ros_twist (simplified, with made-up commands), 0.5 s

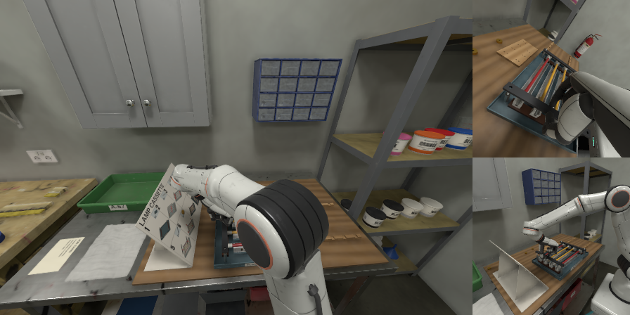R 532 159 102, 4 1 -100, -3 -100 -1, 6, tips 24 46 155, 26 83 157, 9 64 89, -14 61 79, -31 60 72. Base. Head -5 28. Camera 32 150 680, 88 -7 -46, -8 -100 0

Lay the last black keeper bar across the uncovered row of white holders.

twist: {linear: {x: 0.002, y: 0.000, z: -0.028}, angular: {x: -0.02, y: 0.02, z: 0.00}}
gripper: {position: 0.000}
thumb: {thumb_x: 0.000, thumb_y: 0.000, thumb_z: 0.000}
index: {index_x: 0.000, index_y: 0.000, index_z: 0.000}
middle: {middle_x: 0.000, middle_y: 0.000, middle_z: 0.000}
ring: {ring_x: 0.000, ring_y: 0.000, ring_z: 0.000}
little: {little_x: 0.000, little_y: 0.000, little_z: 0.000}
cmd_vel: {linear: {x: 0.000, y: 0.000}, angular: {z: 0.000}}
head: {pan: 0.00, tilt: 0.00}
